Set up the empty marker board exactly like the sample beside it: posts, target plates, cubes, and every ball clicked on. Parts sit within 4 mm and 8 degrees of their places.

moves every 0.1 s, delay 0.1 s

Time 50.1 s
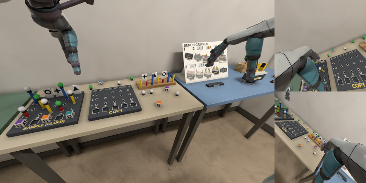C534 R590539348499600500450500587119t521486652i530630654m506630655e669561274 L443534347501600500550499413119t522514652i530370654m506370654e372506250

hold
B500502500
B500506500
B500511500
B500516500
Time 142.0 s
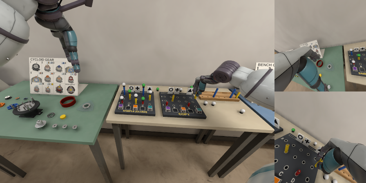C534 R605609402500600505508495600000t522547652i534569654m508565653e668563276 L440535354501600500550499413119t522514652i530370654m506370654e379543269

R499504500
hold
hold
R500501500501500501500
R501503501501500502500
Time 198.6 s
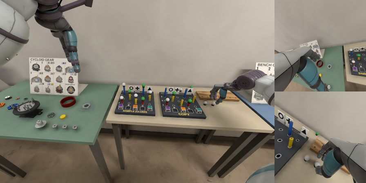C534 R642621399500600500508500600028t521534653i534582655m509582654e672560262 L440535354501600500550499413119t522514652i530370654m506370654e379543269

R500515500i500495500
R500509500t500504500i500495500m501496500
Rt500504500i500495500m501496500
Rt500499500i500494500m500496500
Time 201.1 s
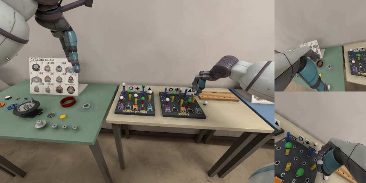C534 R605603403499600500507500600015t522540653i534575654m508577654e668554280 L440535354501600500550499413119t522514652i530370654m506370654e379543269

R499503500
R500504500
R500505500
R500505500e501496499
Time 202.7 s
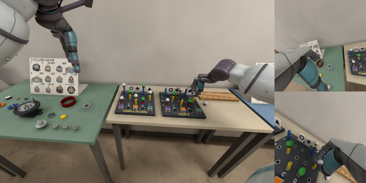C534 R605607403499600501507499600015t521540653i534574654m508577654e668553280 L440535354501600500550499413119t522514652i530370654m506370654e379543269

Ri500501500
R500501500t501500500i500501500m500501499
Rt500498500i500503500m500503500
Rt500495500i500507500m501505500
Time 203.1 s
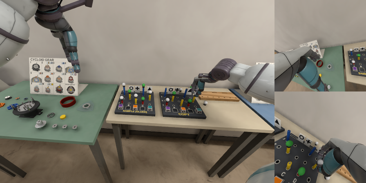C534 R605607403499600500507500600018t521539653i534576654m508579654e668553280 L440535354501600500550499413119t522514652i530370654m506370654e379543269

Rt500494500i500507500m501506500
R500497500t500496500i500504500m501503500
R500488500m500499500
R504481499
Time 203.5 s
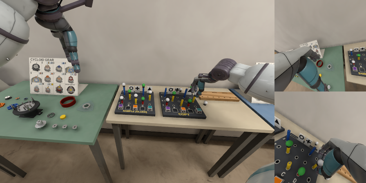C534 R605606403499600500507500600030t521533653i534583654m509584654e668554280 L440535354501600500550499413119t522514652i530370654m506370654e378543269

R516486498t500500501m500499501
R529497497
R538512497e506506480
R539523497e506505479
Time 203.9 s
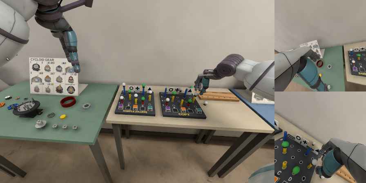C534 R616603402499600500507500600030t521533654i534583654m509583655e669556274 L440535353501600500550499413119t522514652i530370654m506370654e379543269

R536529497e505507480
R528528498e503506486
R516525498e502501492
R505519499e501501496
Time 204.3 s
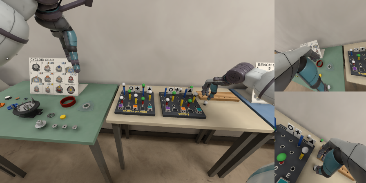C534 R628615400499600500507500600029t521533654i534583654m509583655e671557268 L440535353501600500550499413119t522514652i530370654m506370654e378543269

R501510499
R501503500
hold
R500500500
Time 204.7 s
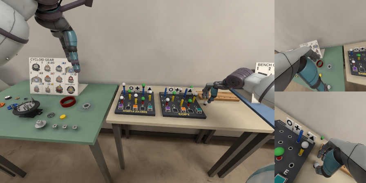C534 R628617400499600500507500600029t521533654i534583654m509583655e671558268 L440535353501600500550499413119t522514652i530370654m506370654e379543269

R499502500
R500510500
R501517500t501504500i500498500m500497500
R501518500t501506500i500496500m500495500
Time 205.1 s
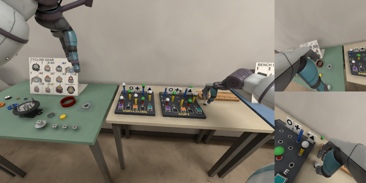C534 R628621400500600500507500600028t521534654i534583654m509582655e671558268 L440535353501600500550499413119t522514652i530370654m506370654e379543269

R500514500t500506500m500495500
R499507500t500506500i500496500m500494500
R499502500t500505500i500496501m500494500
Rt500500499i499495500m500500499
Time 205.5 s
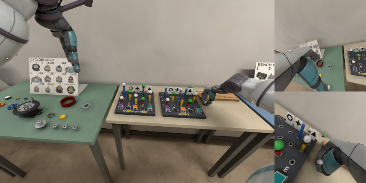C534 R628625400500600500508500600018t521539654i534579655m509577655e671558268 L440535353501600500550499413119t522514652i530370654m506370654e379543269

Rt500505498i499499499m500498498
Rt501510497i499498498m500496498
R500497500t501512498m500495499
R500488500t501510498i499497499
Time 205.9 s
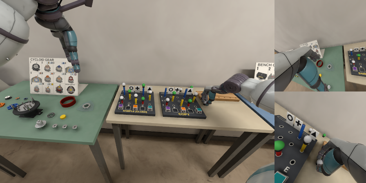C534 R628625400500600500507500600017t521540653i534578654m509577655e671559268 L440535353501600500550499413119t522514652i530370654m506370654e379543269

R499476500i499496499e501497498
R496465499e501495499
R491458498
R484457497i500495499m500494498
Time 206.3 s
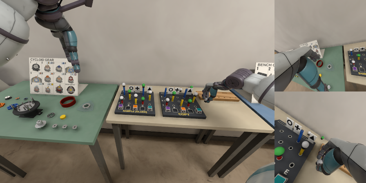C534 R627614400499600500508500600016t522541654i533579654m509577655e671558268 L440535354501600500550499413119t522514652i530370654m506370654e378543269

R475460496t500511497m500493497
R466469495t500512496i499494498
R458480493m499493497
R453490493e496490518
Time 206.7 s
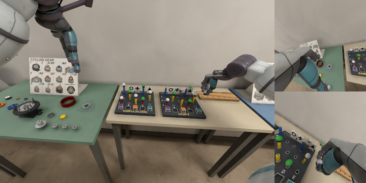C534 R615598398499600500508500600016t522541653i534578654m509576655e670557273 L440535354501600500550499413119t522514652i530370654m506370654e378543269

R451498492i499495499e495488520
R451502492
R453503492
R455505492
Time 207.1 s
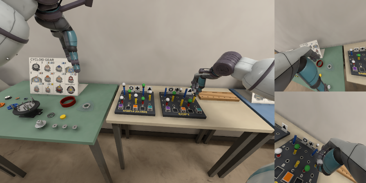C534 R594597395500600500508500600016t521541653i534578654m509576655e667552282 L440535353501600500550499413119t522514652i530370654m506370654e379543269

R461509493
R475513496
R488514498
R496508499t500511497
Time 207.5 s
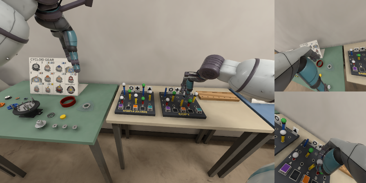C534 R580601392500600500508500600016t521541653i534578654m509576655e665550288 L440535353501600500550499413119t522514652i530370654m506370654e379543269

Rt500508498i500496499m500495498
hold
hold
R500501500
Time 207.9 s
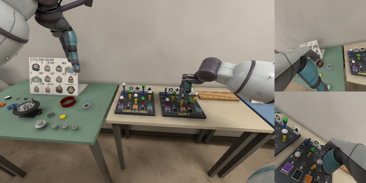C534 R579602392499600500507500600016t521541653i534578654m509576655e664550288 L440535353501600500550499413119t522514652i530370654m506370654e379543269

R501503500
R501505499
R501506499
R500505500
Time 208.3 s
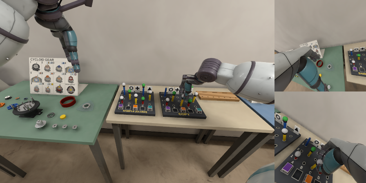C534 R579604392499600500507500600016t521541653i534578654m509576655e665550288 L440535353501600500550499413119t522514652i530370654m506370654e379543269

R500504500
R500503500
hold
hold
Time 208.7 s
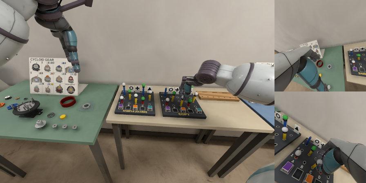C534 R579606392499600500507500600016t521541653i534578654m509576655e665550288 L440535353501600500550499413119t522514652i530370654m506370654e379543269

R500501500
R500505500t501515496i498494498m500492497
R500509500t502524492i498489497m499488495
R500511500t503528490i498487496m499486495
